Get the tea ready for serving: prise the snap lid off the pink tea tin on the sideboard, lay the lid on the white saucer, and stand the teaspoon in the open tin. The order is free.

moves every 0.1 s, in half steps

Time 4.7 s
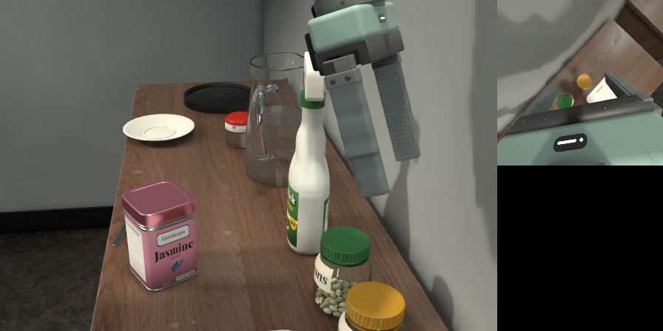C526 R534562367527592472453487412110e459499379

hold
R494500503500498498500
R487500508499494496500
R471504518501488494500
R454504525500482490500e418520499
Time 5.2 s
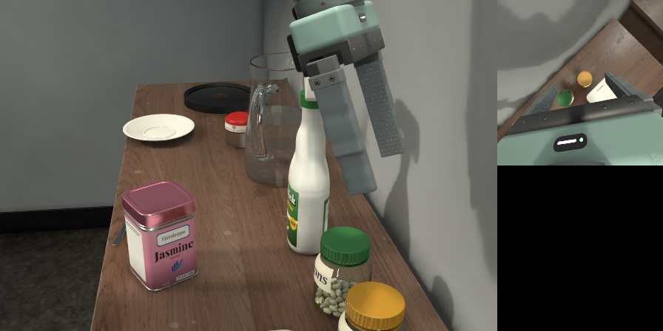C526 R529562369532591475459489410110e453499380

R439502532499476484500e391524494
R432500539498470480500
R422504539499470482500e371522471
R422504539498470480500e378528457
R423502536498468480500e386534442
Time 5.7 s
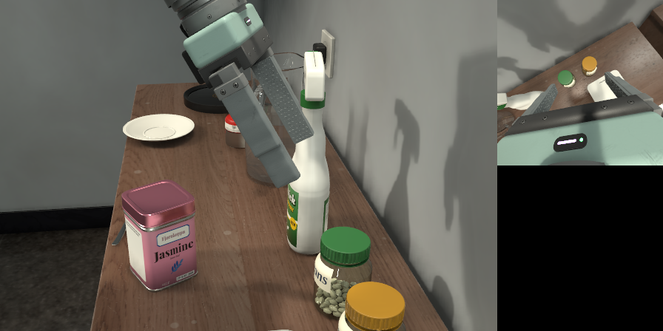C526 R510563379552585486483495402110e422505374

R422500541501466482500e396532430
R422500539501466482500e401520427
R418500540501466484500e409512423
R419498537503466483500e426522410
R421498533503466485500e439522403
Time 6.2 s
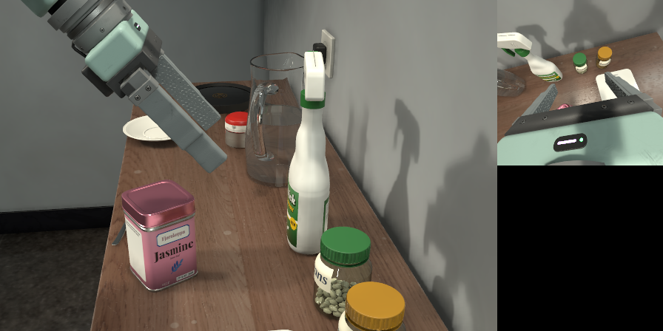C526 R489563388565576506513497401110e398510353

R421494535503466485500e446510408
R421494533506466487500e455504409
R422492527506464489500e477516398
R424488526506464489500e490516400
R429486523506466491500
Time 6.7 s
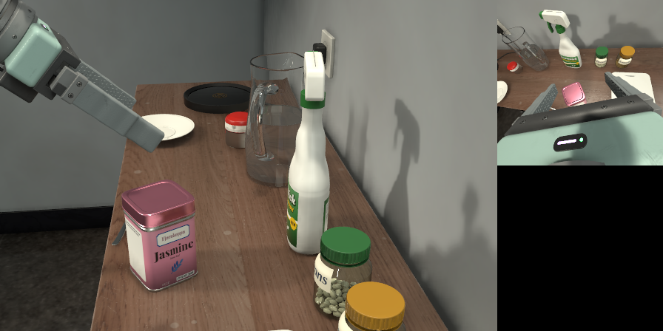C526 R468560396567567531544499410110e389513328

R434488518507470493500
R450490513505476495500e513510439
R467494510504482497500e523516457
R485496505e520514476
R494498501500496500500
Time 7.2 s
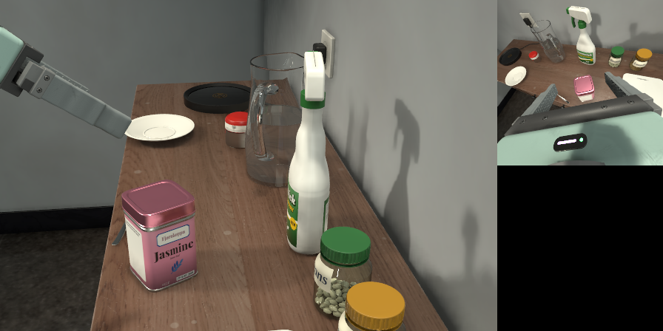C526 R458558398563564544558500418110e392515314

hold
R500500500
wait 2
R500504500
R500514500e498516500
R500530500e498532502
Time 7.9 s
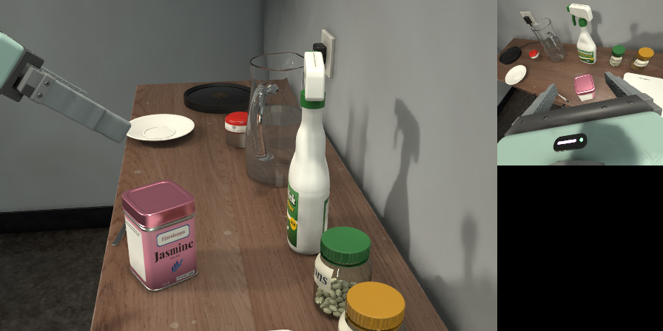C526 R458560398562564545558500419110e392517314

R500546500e500544500
R500554500e500548500
R500554498e500548500
R500548500e500546500
R500544500e500544500
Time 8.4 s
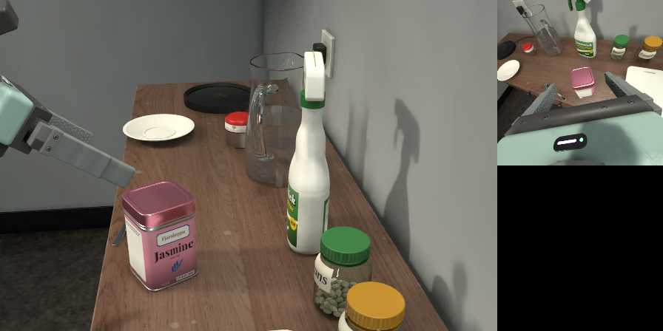C526 R458574398562564545558500419110e392529314

R500542500e500544500
R500540500e500544500
R500530500e500540502
R500514500
R500504500
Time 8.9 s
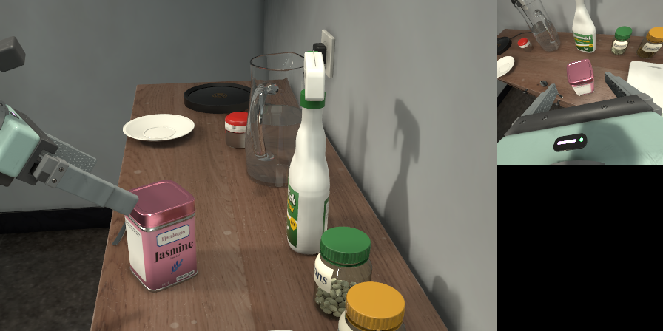C526 R458581398562564545558500419110e392539314

hold
hold
hold
R505506503502500498488
R509516506503502495500
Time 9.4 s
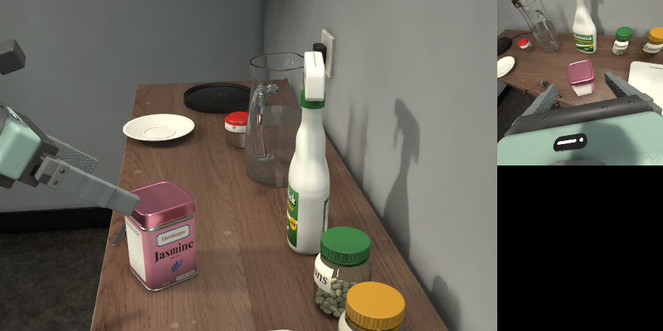C526 R459582399563563545558500419110e392539314

R518528511508502490500
R523540516512500486500
R526552520513498481500
R528560521513498481500
R526558522513498483500
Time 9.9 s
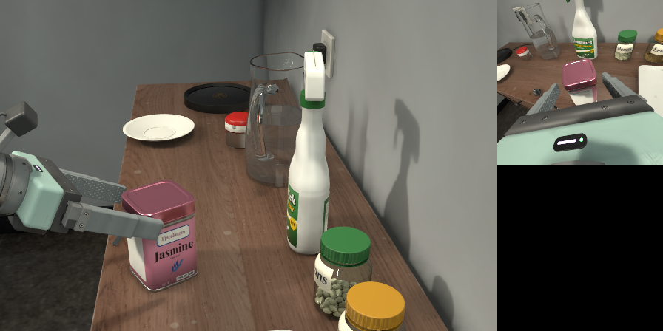C526 R466595403573547549557499418098e396551314

R523550516512498486500
R518534511508498490500e532534498
R512520508505498495500e516518499
R505510503e506506499
Re502500498
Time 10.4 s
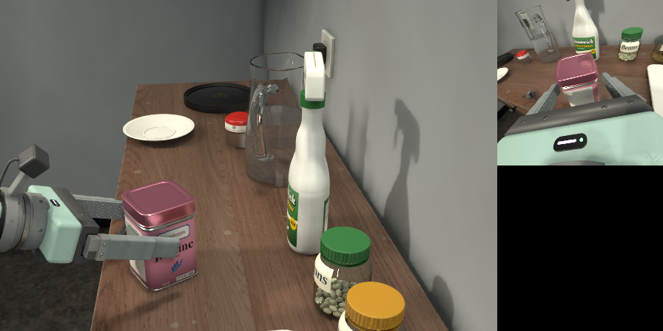C526 R469601406576539553557500418098e404560314

hold
R500502500500500500460
R500502500500500500460
R500500502500500500460
hold
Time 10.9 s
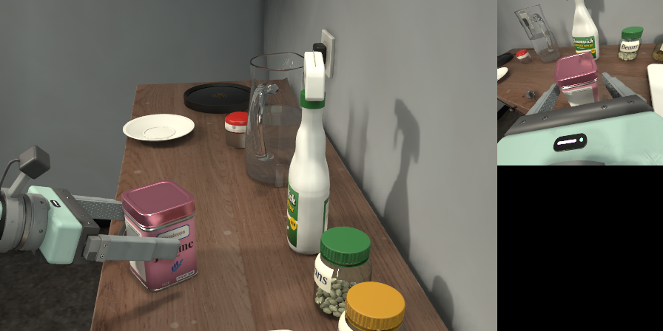C526 R469601406575539553557500418097e404560313

hold
R500500498500500500460
R500500498500500500460
R500500500500500500460
R500500500500500500490
R500500500500500500490
R500500500500500500490
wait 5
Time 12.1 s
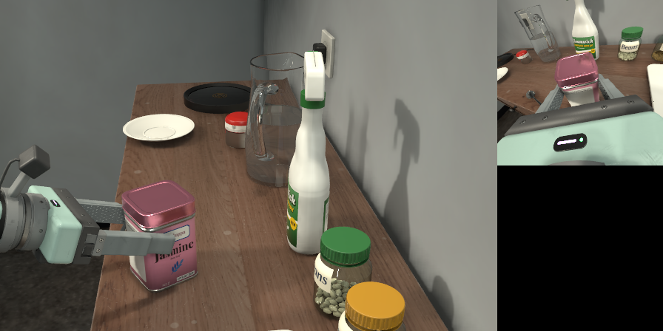C526 R469601406575539553557500418073e404560313

R500504500499500504500
R498506500495500507500
R498508498492500512500
R495510497489500518500
R493512495486500521500
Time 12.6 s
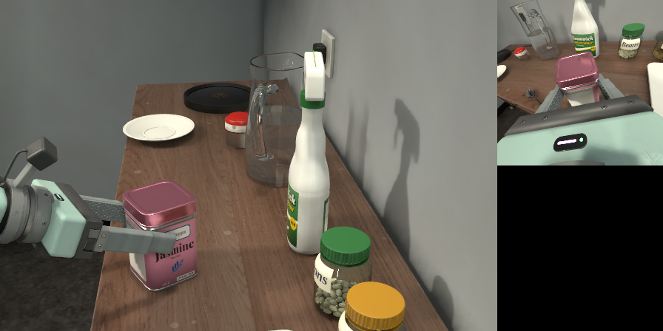C526 R469602406572546551558500418073e401557315

R497510496486500521500
R497510496486500521500e487478531
R495510495484502521500
R493512495484502523500
R497510496486500521500
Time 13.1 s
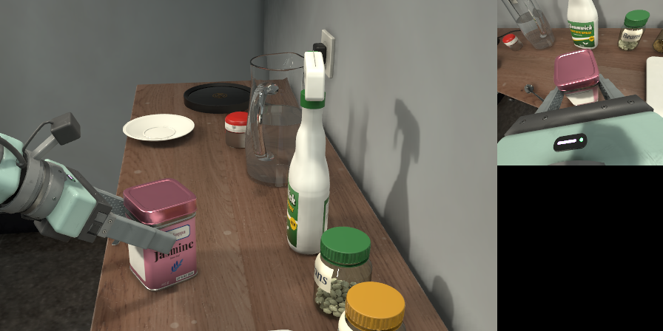C526 R469601406564562545557500418073e399552322

R495512495487498519500
R493512495491498516500
R493512495492500512500
hold
hold
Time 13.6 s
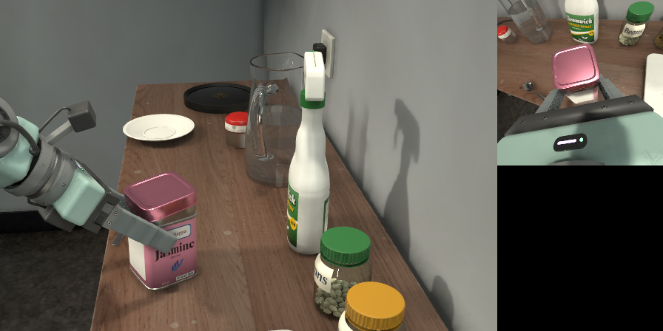C526 R469602405560569542557500418073e401552324

R495512495497500507522
hold
hold
hold
hold
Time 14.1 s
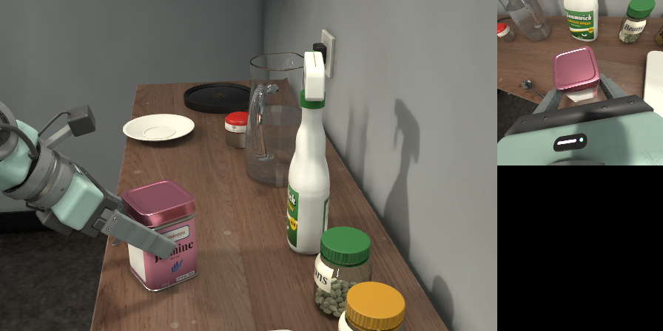C526 R468603405559570541557500418085e401552324

R500500502498500502500
hold
hold
hold
R500494500
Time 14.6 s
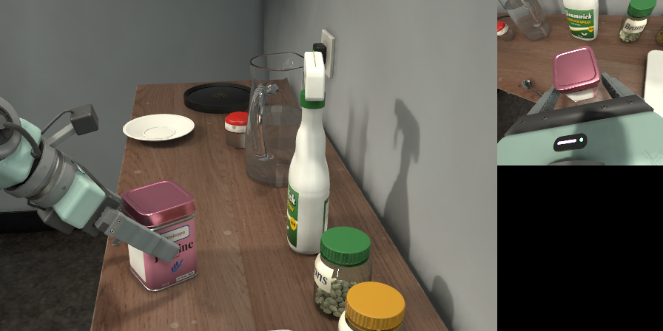C526 R469603405558571541557500418095e402552325

R505486503
R509474506
R512464508
R514458510e507488517
R514458510e506488519
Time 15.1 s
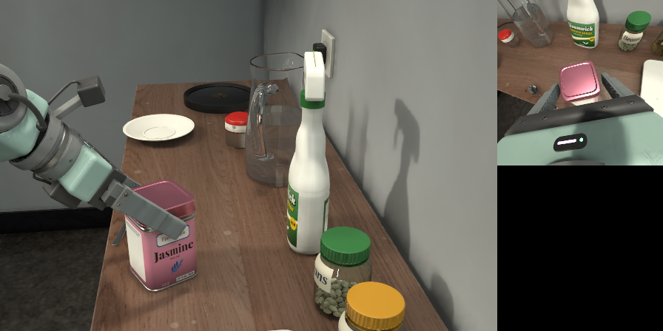C526 R471594407558571541557501418095e404550327

R510468508
R507480505
R505490503
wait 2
R500500500500500500460
R500500500500500500460
R500500500500500500460
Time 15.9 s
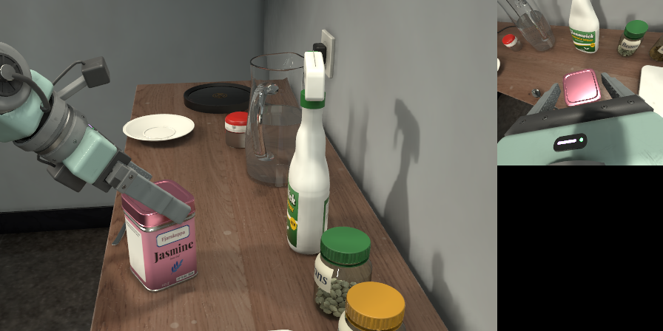C526 R472591408558571541557500418095e405549329

hold
hold
R500500500500500500460
R500500500500500500460
R500500500500500500490
R500500500500500500490
R500500500500500500490
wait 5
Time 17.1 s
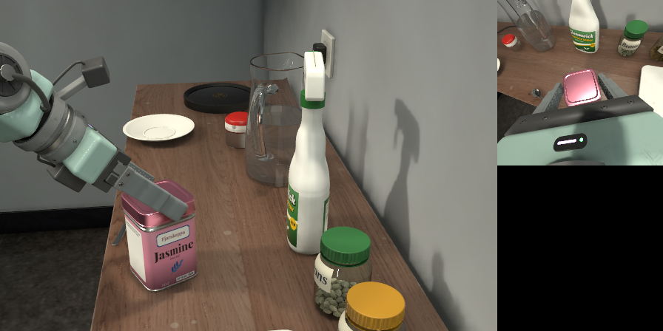C526 R472591408558571541557500418080e405549329

R500494500
R500488500
R500480500
R500474502
R499468508500498500500
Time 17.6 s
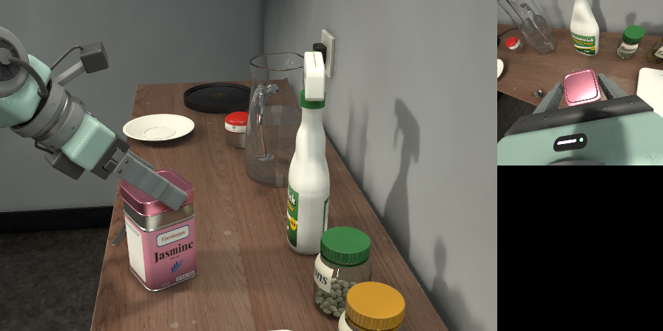C526 R472586408558571541558501418080e406548329

R498468521500496500500e502492522
R493476540498492500500e501494538
R489486561498488500500e505498550
R487494584500484500500e511500559
R484498601502480500500
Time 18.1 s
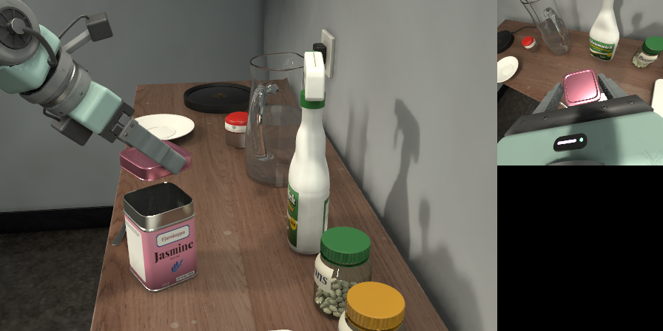C526 R470581423554571546565499424080e407547340

R481500607502478500500e542510561
R479504608502478502500e565514557
R481504607502478502500e574510558
R482508603500478502500e556502561
R482514601500478502500
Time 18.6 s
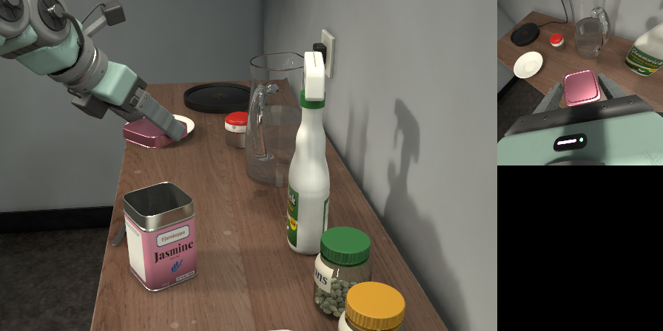C526 R465583451545571555578499438080e421549358

R480520601502480502500e538496562
R480526601502480502500
R481536597500482502500
R481538597502482502500
R481538597502482502500
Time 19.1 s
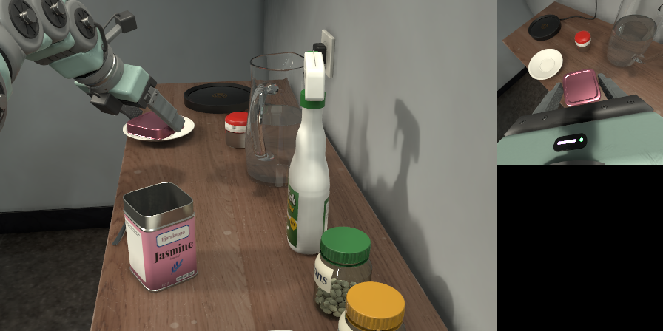C526 R460592478536571561587499450080e427547377

R481540595502482502500
R479536595503482504500
R481534585502484502500
R484530570500486502500
R487522549500490502500
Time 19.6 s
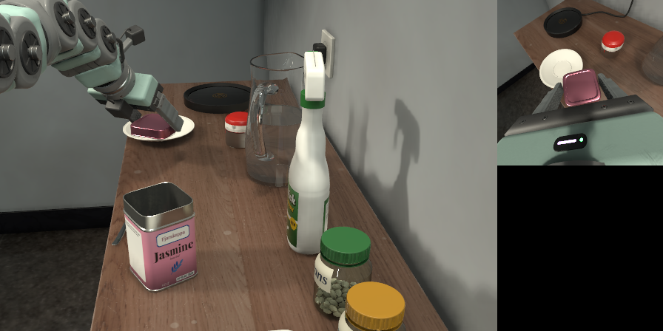C526 R456601500527571565593499462080e431541396

R494512532500494502500
R494508513500496502500
hold
hold
hold
B501500500
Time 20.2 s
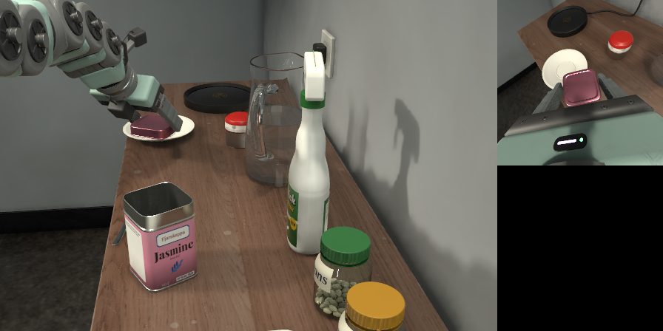C526 R455602503525571566593500464080e431538400

B510500500
B524500500
B538500500
B546500500
B544500500
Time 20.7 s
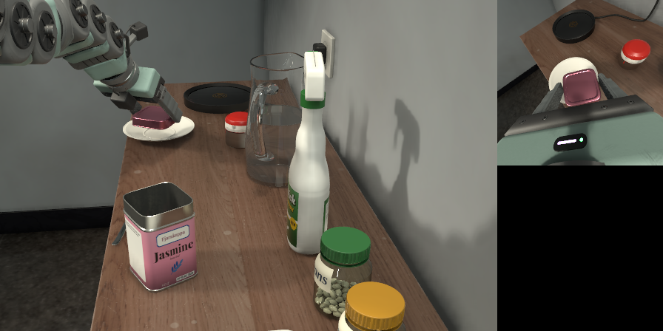C526 R453602518525571566593500464080e430538415

B534500501
B518500501
hold
hold
hold
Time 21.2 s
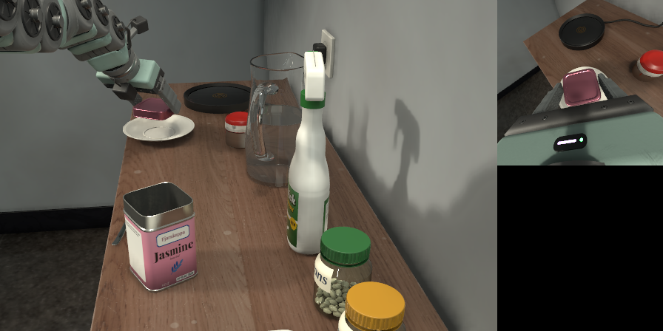C526 R452603527525571566593500464080e428538425

R500498502
hold
hold
R500508502
R500516502
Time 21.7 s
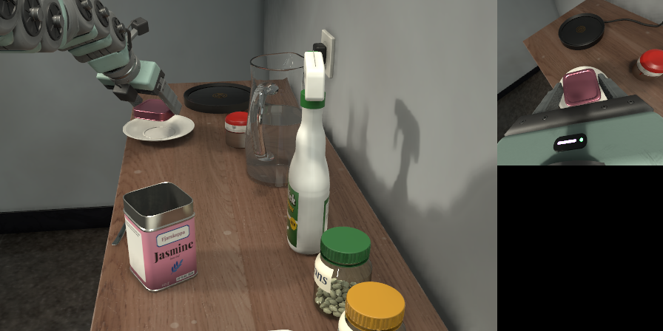C526 R452603528525571566593500464080e428538425

R501528504
R503538506
R501534506
R498530502
R500518500
